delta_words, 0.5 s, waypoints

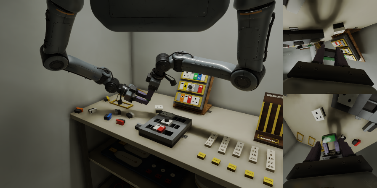R 43 352 951, -28 87 40, -21 35 -91, 60. L 28 402 976, 91 41 -3, 18 -35 92, 35. Base. Camera 500, 0 35 94, 100 1 0

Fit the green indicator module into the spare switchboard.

R right 1 near 1 tipaway 0 L up 1 near 4 cw 3 tipright 2 close 35 B500500500
